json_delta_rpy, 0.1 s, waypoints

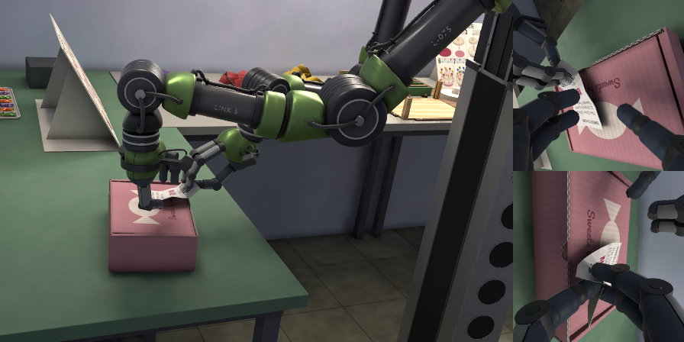R 539 27 117, 78 22 -59, 57 16 81, 0, tips 0 -5 144, 12 2 145, -12 4 145. L 598 116 139, -33 -57 -76, 32 68 -65, 36, tips 0 27 146, 12 -26 147, -12 -26 147. Base. Camera 662 1207 650, -19 -90 -38, -98 16 13

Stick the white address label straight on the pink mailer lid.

{"right": {"position": {"x": -0.2, "y": 0.5, "z": -0.5}, "thumb": {"thumb_x": 0.0, "thumb_y": 11.8, "thumb_z": -6.0}, "index": {"index_x": 0.0, "index_y": -7.0, "index_z": -3.3}, "middle": {"middle_x": 0.0, "middle_y": -9.9, "middle_z": -4.0}}, "left": {"position": {"x": 8.6, "y": -6.5, "z": -11.2}, "rotation": {"roll": 1.3, "pitch": 0.3, "yaw": 0.0}, "grip": 0.16, "thumb": {"thumb_x": 0.0, "thumb_y": -8.0, "thumb_z": 0.0}, "index": {"index_x": 0.0, "index_y": 7.9, "index_z": 0.0}, "middle": {"middle_x": 0.0, "middle_y": 8.2, "middle_z": 0.0}}, "base": {"forward": 0.6, "left": -0.3, "turn_left": 0.0}}
